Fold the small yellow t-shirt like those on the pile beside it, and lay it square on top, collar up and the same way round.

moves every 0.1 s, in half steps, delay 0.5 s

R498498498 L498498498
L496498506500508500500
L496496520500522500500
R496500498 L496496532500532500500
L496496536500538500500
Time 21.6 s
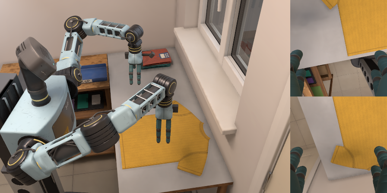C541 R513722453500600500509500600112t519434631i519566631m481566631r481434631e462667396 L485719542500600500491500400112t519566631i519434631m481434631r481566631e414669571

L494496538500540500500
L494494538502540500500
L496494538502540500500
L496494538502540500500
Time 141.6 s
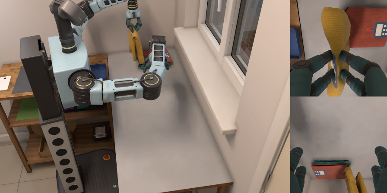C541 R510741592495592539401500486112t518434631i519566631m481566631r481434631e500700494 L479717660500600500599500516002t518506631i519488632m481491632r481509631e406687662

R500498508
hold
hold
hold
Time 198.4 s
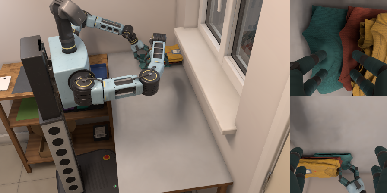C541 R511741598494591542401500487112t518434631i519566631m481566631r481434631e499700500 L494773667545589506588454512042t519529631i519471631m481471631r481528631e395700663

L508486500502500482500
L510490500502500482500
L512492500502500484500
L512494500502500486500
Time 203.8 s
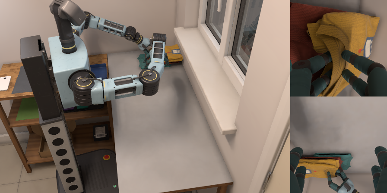C541 R511741598495591542401500487112t518434631i519566631m481566631r481434631e499700500 L512767670570570509570429509004t519511631i519491631m481491631r481512631e401701663

Lt500492497i500512495m500508496r500492498
Lt500482490i500527484m500522486r500475489
Lt500473483i500539471m500534474r500463478
Lt500471481i500541467m500537470r500461474
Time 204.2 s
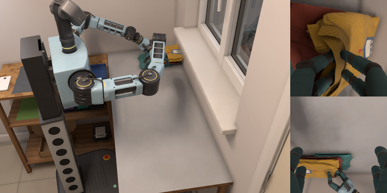C541 R511741598495591542401500487112t518434631i519566631m481566631r481434631e499700500 L512767670570570509570429509000t519509632i519492633m481496632r481513631e401701663

hold
Lt500472482
L500500498
hold
Li500541468
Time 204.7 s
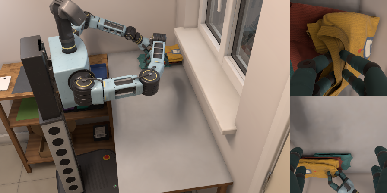C541 R511741598495591542401500487112t518434631i519566631m481566631r481434631e499700500 L512767670570570509570429509000t518508632i519493633m481497632r481512631e401701663

hold
L498500498
hold
hold
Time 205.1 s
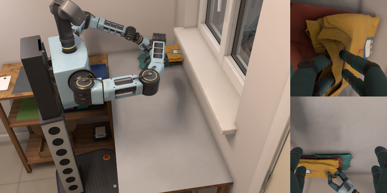C541 R511741598495591542401500487112t518434631i519566631m481566631r481434631e499700500 L512767670570570509570429509000t518507632i519493633m481497632r481512631e401702663

hold
hold
L498500496
Lr500462474
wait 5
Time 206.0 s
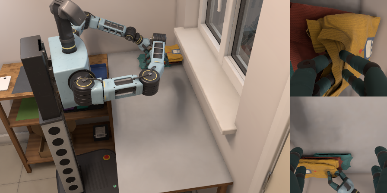C541 R511741598495591542401500487112t518434631i519566631m481566631r481434631e499700500 L512767670570570509570429509000t519507632i519493633m481497632r481512631e401702663

L494496498
L490496496
L488498496
L488498496
L490498498
L490498496
L490498496
L488498496
